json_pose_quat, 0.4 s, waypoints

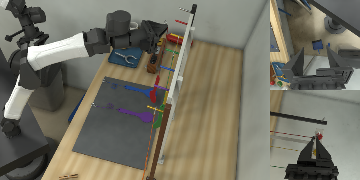R 660 -473 480, 95 -29 -6, 7 4 100, 9. L 279 34 111, -1 -38 -92, -62 73 -30, 75. Camera 136 -1046 1080, 37 51 -78, 84 -54 4
{"right": {"position": [0.660, -0.473, 0.480], "rotation": [0.564, 0.572, 0.449, 0.392], "gripper": 0.009}, "left": {"position": [0.279, 0.034, 0.111], "rotation": [0.067, 0.320, -0.927, 0.183], "gripper": 0.075}}

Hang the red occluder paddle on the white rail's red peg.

{"right": {"position": [0.665, -0.477, 0.489], "rotation": [0.590, 0.615, 0.316, 0.416], "gripper": 0.000}}
